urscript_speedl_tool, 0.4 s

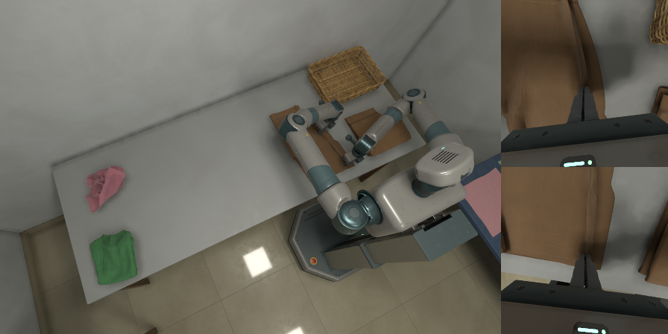R 579 1498 552, 0 100 -2, 89 1 46, 3. L 447 1497 746, -2 100 -1, 80 2 61, 2. Base. Camera 1519, 3 94 33, 100 -3 0

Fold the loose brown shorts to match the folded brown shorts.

speedl(in_tool([-0.002, 0.035, -0.031, 0.23, -0.10, 0.00]), a=5) # right
rq_move(255) # right
speedl(in_tool([-0.005, 0.029, -0.028, 0.21, 0.03, 0.00]), a=5) # left
rq_move(255) # left
set_base([0.000, 0.000, 0.000])
